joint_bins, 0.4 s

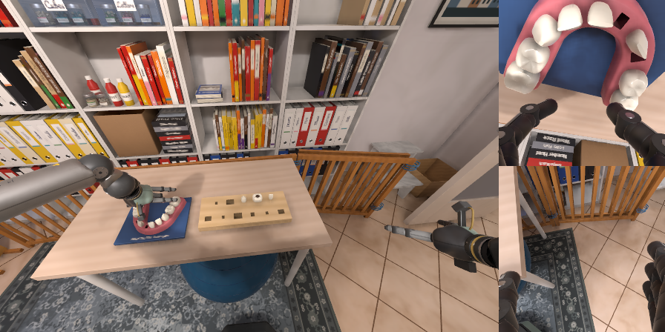R joints 22 134 -75 139 8 -16 -166, 356 -529 962, 67 -14 -73, -15 -99 5, 126, tips 0 -75 145, 23 74 147, 0 74 147, -23 74 147. L joints 85 62 -96 102 -64 -25 53, 599 379 860, 41 12 -90, -28 96 0, 51, tips 0 35 145, 23 -101 131, 0 -33 147, -23 -102 129. Torso joints 701. Base. Camera 137 -7 1441, 75 -5 -66, -7 -100 0

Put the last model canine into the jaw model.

128 128 128 128 128 128 128 255 128 128 128 128 128 128 128 128 128 128 128 128 125 114 131 131 139 137 84 104 128 128 128 128 128 128 128 128 128 128 128 128 128 128 128 128
